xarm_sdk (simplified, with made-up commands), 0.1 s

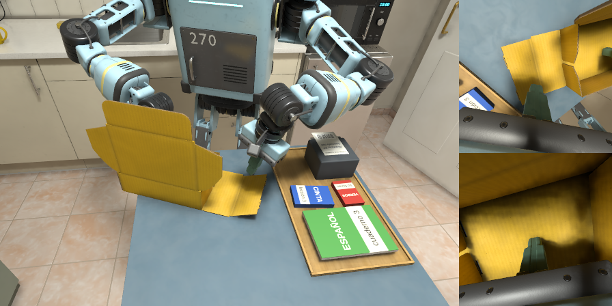R 478 -39 16, 14 11 -98, -1 -99 -11, 0. L 484 211 108, -3 -23 -97, -46 -86 21, 0. Base. Camera 1023 279 612, -74 -18 -64, -26 97 3
right.set_servo_cartesian([477.7, -38.7, 16.3, -173.4, -7.7, -1.4])
right.set_gripper_position(0)
left.set_servo_cartesian([483.9, 211.2, 108.3, 167.6, -4.7, -26.9])
left.set_gripper_position(0)
base.move(0.0, 0.0, 0.0)

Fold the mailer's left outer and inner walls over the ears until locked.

right.set_servo_cartesian([476.2, -39.1, 2.6, -173.4, -7.7, -1.4])
left.set_servo_cartesian([486.8, 235.4, 96.3, 162.6, -2.2, -12.8])
left.set_gripper_position(2)
base.move(0.0, -0.1, 0.0)
